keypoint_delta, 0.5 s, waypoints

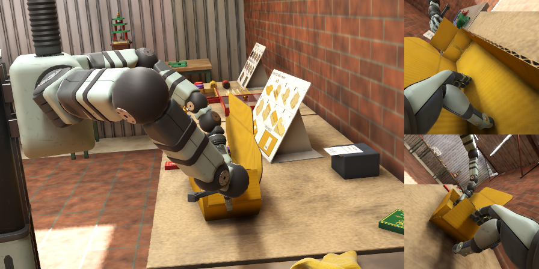R 33 435 1112, 4 84 53, 5 -53 84, 65, tips 13 0 105, 17 78 106, 3 79 105, -11 79 103. L 20 525 1424, 4 100 -3, -26 4 96, 81, tips 13 12 102, 18 -89 104, 3 -89 105, -10 -90 102. Base. Camera 537, -2 25 97, 100 7 0

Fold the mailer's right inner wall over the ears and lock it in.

R512513568487500509460488511t500500500i500501499m500500500r500500500 L498517503498499492493499506t497494501i500500500m500505501r500500500 B500500500
